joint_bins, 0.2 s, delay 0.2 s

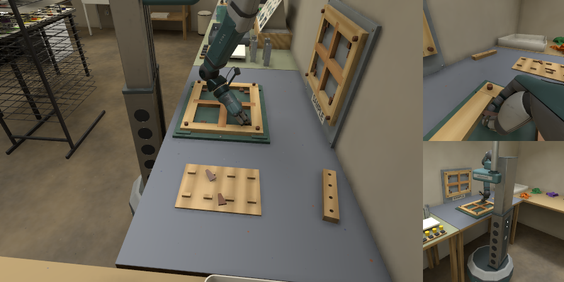R joints 49 97 115 -82 55, 316 -241 826, 62 3 -78, 0 -100 -4, 4, tips 15 32 124, 16 58 126, 7 44 72. Torso joints 900. Base. Camera 113 -1041 1366, 6 79 -62, 100 -7 1

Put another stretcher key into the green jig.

128 128 128 128 128 25 128 123 128 127 131 128 128 128 128 128 128 128 128
